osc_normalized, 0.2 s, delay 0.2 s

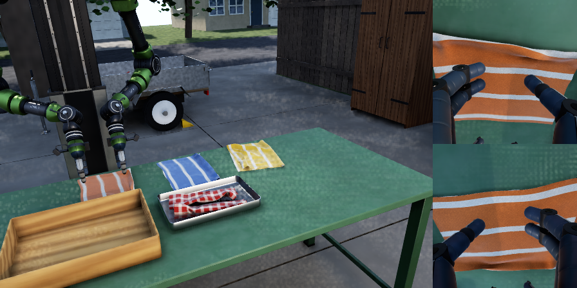R 268 -39 86, 0 0 -100, -100 0 0, 50, tips 0 -34 146, 12 33 147, -12 33 147. L 271 116 87, 1 0 -100, 100 0 1, 49, tips 0 34 146, 12 -33 147, -12 -32 147. Base. Camera 1538 38 673, -86 34 -39, 38 92 -5

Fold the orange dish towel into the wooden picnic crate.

[0.005, 0.014, -0.113, 0.000, 0.000, 0.000, 0.13, 0.000, 0.000, 0.000, 0.000, 0.000, 0.000, 0.000, 0.010, 0.000, 0.004, -0.016, -0.114, 0.000, 0.000, 0.000, 0.12, 0.000, 0.000, 0.000, 0.000, 0.000, 0.000, 0.000, 0.000, 0.000, 0.000, 0.000, 0.000]
